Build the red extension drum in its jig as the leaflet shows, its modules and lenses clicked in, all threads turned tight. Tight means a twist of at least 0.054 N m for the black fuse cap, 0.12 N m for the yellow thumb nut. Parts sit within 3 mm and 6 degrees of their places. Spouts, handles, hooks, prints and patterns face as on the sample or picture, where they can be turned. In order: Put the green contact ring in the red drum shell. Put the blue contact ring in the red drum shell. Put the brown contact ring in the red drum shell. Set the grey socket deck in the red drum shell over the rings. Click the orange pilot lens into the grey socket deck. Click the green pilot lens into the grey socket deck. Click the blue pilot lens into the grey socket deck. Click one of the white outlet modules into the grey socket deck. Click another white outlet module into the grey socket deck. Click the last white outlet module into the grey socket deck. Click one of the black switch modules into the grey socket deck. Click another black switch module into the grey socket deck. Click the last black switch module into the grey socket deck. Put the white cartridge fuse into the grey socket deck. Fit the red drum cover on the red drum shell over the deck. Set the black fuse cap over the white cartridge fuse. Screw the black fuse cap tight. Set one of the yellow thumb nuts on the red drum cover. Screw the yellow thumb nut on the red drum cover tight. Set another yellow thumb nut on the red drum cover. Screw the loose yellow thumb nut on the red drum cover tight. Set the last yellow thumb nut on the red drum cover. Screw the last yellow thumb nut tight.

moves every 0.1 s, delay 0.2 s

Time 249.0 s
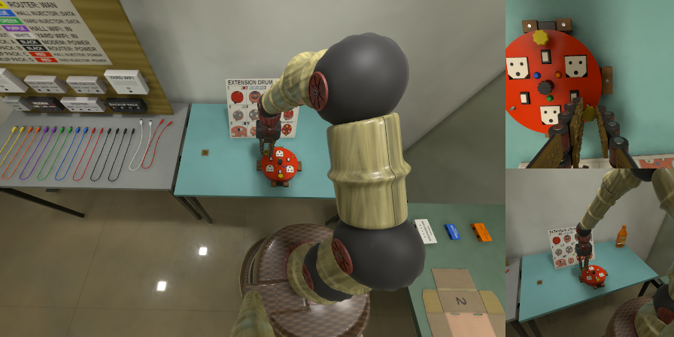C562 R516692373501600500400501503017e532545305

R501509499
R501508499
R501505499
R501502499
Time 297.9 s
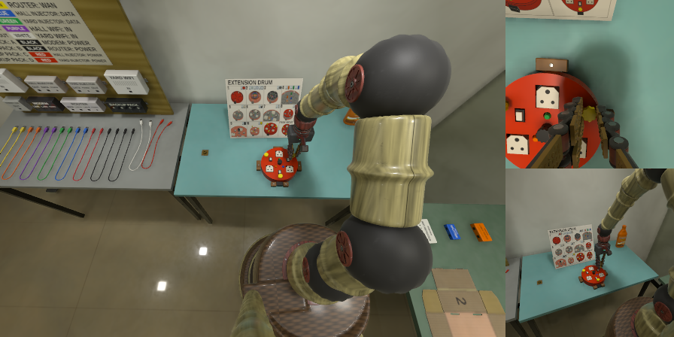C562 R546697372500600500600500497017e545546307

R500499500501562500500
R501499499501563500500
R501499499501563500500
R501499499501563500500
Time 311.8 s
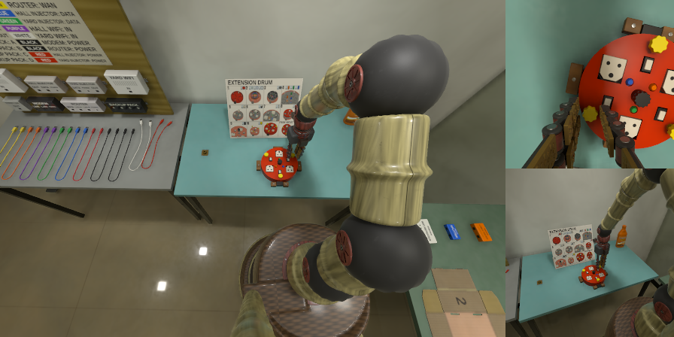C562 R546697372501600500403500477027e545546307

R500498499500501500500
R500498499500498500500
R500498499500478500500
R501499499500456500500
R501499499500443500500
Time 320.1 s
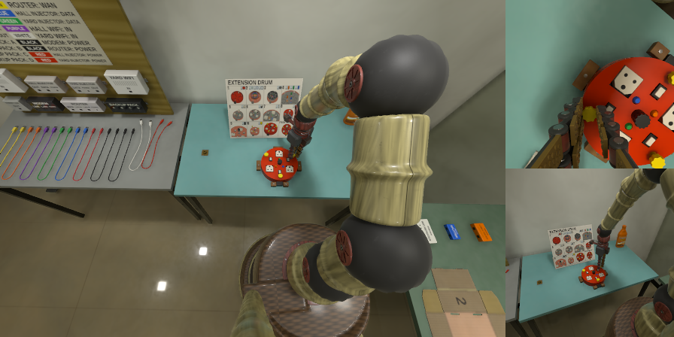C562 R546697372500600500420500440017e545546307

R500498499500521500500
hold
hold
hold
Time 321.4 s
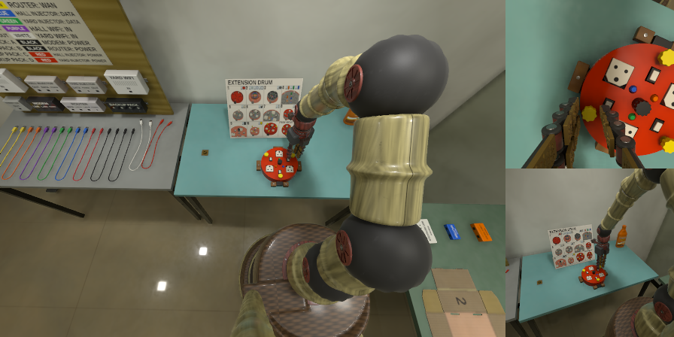C562 R546697372500600499408500461028e545546307

R501472499
R501461500
R501454499
R501453499
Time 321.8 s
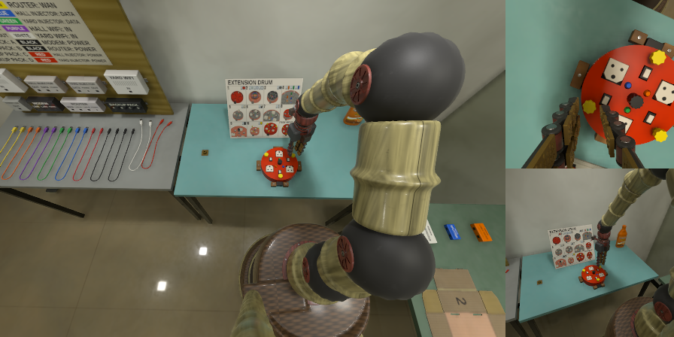C562 R546689372500600500408500461028e545543303

R501457499500500500500
R500466500
R500476500
R501487499
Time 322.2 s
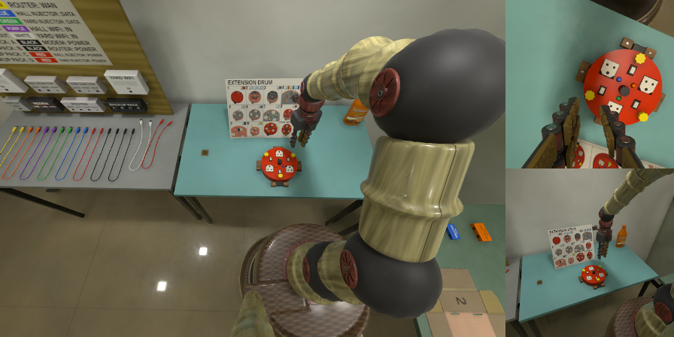C562 R546672372500600500408501461028e545537292

hold
hold
hold
hold
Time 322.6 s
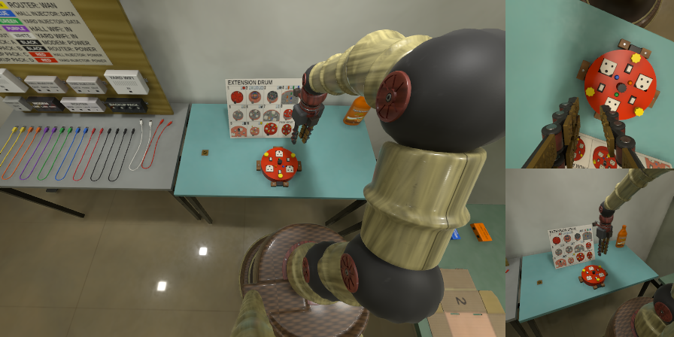C562 R546667372500600500408500461028e545535289

R500498499
hold
hold
hold
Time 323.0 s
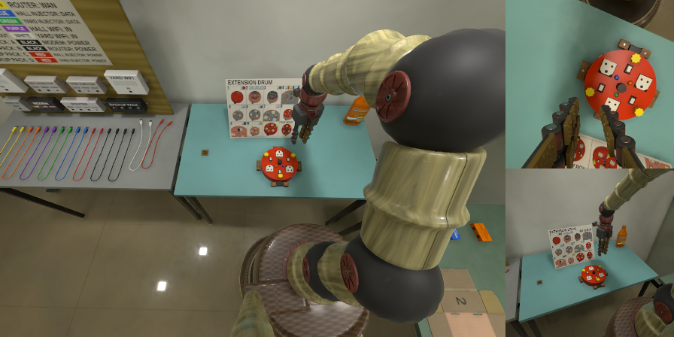C562 R546667372500600500408500461028e545535289

hold
hold
hold
hold
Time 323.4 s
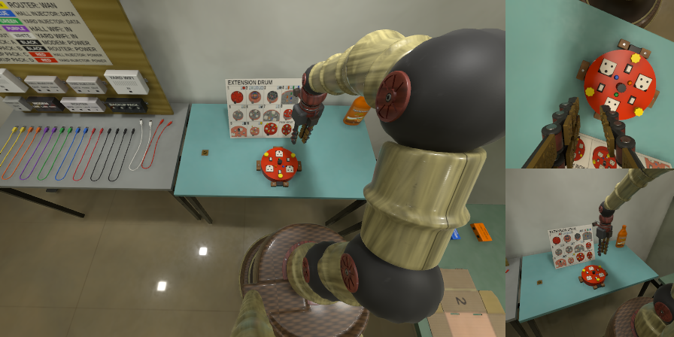C562 R546667372500600500408500461028e545535289

done
